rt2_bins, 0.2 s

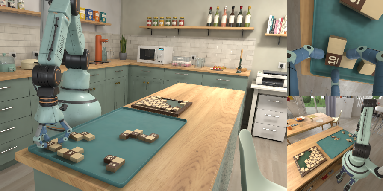R -441 -265 868, -1 0 -100, -29 -96 0, 47, tips 0 -31 133, 27 16 133, -27 16 132. Base. Camera -940 -890 1245, 87 44 -24, 46 -89 5

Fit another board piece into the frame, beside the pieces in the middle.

0 128 128 127 128 128 128 172 128 128 128 128 128 128 128 128 128 128 128 128
